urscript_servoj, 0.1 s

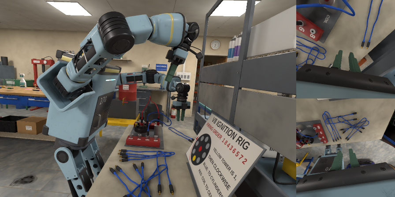R joints 142 29 -111 72 132 -114 35, 455 -223 443, -31 -4 -95, 14 -99 0, 21. L joints 114 14 -112 67 -71 75 -17, 572 86 175, 0 -4 -100, 91 41 -1, 21. Torso joints 492. Base. Camera 417 -860 455, -7 98 -16, 100 8 5
servoj([2.4796, 0.5013, -1.9431, 1.2593, 2.3104, -1.9934, 0.6059]) # right
rq_move(206) # right
servoj([1.9955, 0.2358, -1.9539, 1.1645, -1.2425, 1.3098, -0.2926]) # left
rq_move(206) # left
set_torso([0.492])
set_base([0.000, 0.000, 0.0000])

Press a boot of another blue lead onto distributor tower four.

servoj([1.9568, 0.3263, -1.9202, 1.2052, -1.2755, 1.1525, -0.3052]) # left
